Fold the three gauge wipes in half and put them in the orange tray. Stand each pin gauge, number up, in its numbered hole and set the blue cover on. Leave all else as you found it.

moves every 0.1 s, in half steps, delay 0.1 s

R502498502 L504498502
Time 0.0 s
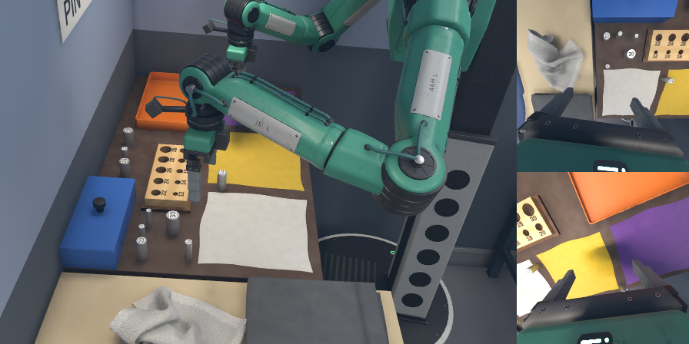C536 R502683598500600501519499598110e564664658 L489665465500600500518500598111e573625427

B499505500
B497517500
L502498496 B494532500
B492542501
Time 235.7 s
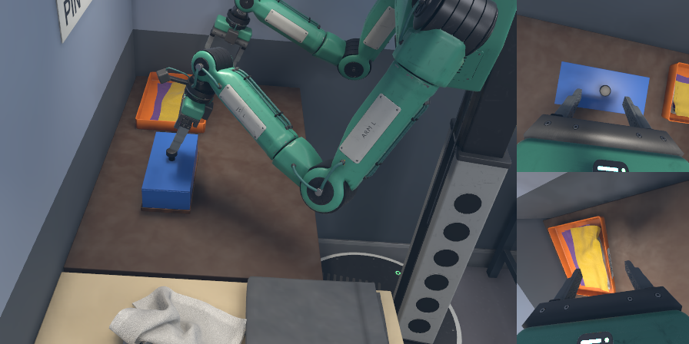C536 R488688645466594500594534500089e592676639 L469687533462593501500499600087e556674478

R518486482500500502506 L535478471500500500507
R518486482 L538480468
R520486480500500502506 L540480464498500500507
R520486480500500502500 L545484458
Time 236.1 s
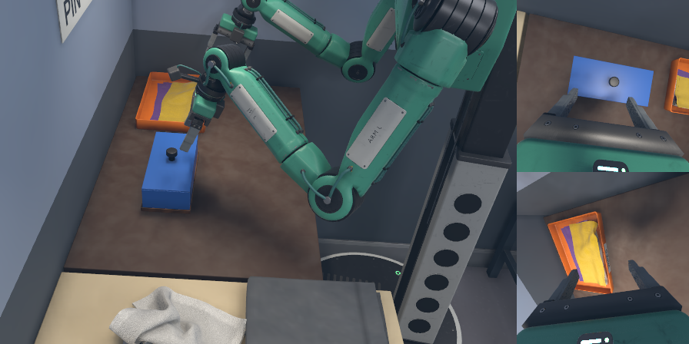C536 R491685642465594500594535500095e594676638 L475683528462593501500499600093e559674474

R522486480500500502505 L547486457500500500505
R520486480500500502500 L549490455
R520488482500500502503 L547492457500500498504
R516490486 L538494464
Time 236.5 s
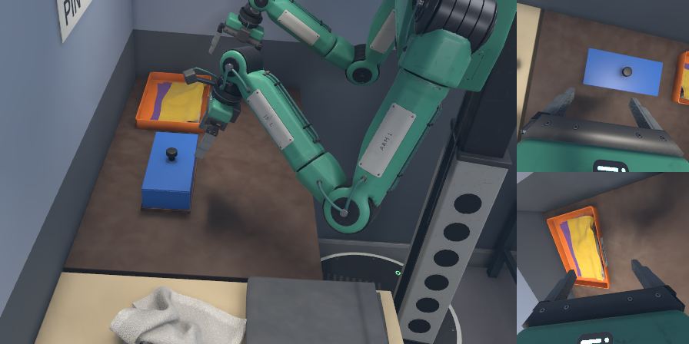C536 R495683638463593500593537500106e597678636 L485680519462593501500499600105e567676466

R511492487 L531496473
R509494491 L522500482
R507496495 L513500487
L507498495
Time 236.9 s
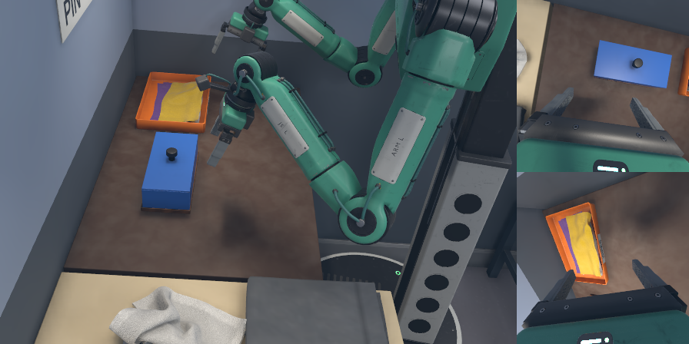C536 R498681635463593500593537500109e598678635 L492680513463593501500499600109e573676460

L504498498
R502498500
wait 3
R502500500
R502500502
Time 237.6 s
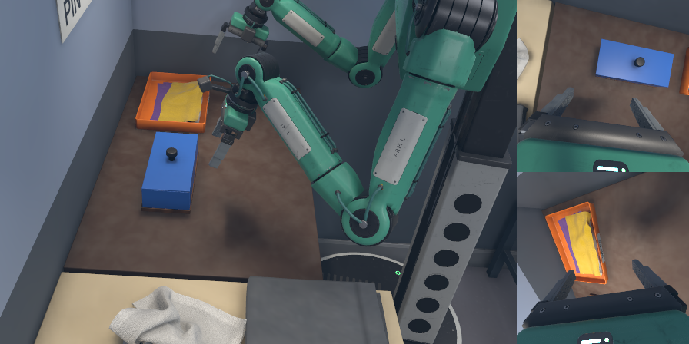C536 R498681635463593500593537500109e598678635 L492680512463593501500499600109e573676460

hold
hold
hold
hold
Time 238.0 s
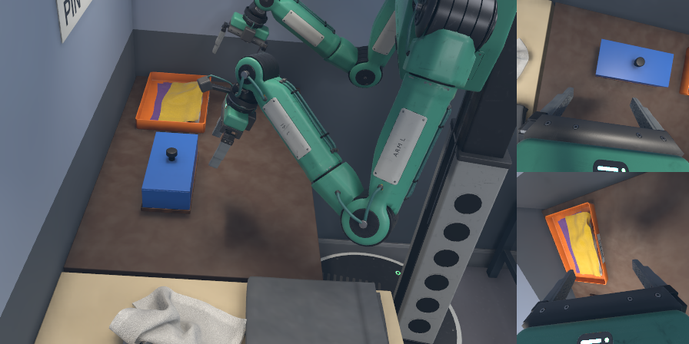C536 R498681635463593500593537500109e599678635 L492680512463593501500499600109e573676460

hold
hold
hold
hold
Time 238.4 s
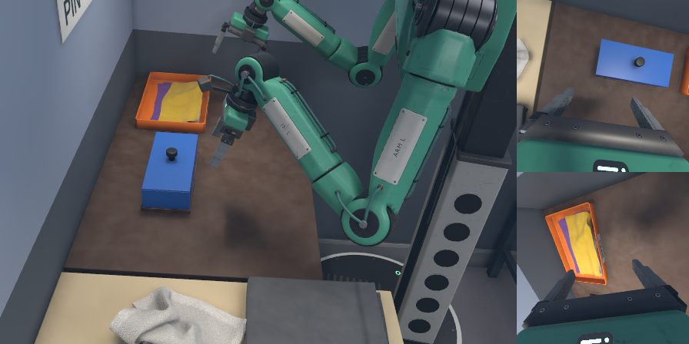C536 R498681635463593500593537500109e599678635 L492680512463593501500499600109e573676460

hold
hold
hold
hold
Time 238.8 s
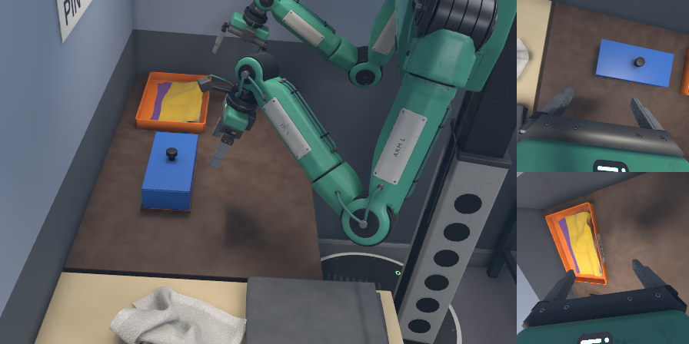C536 R498681635463593500593537500109e599678635 L492680512463593501500499600109e573676460

done
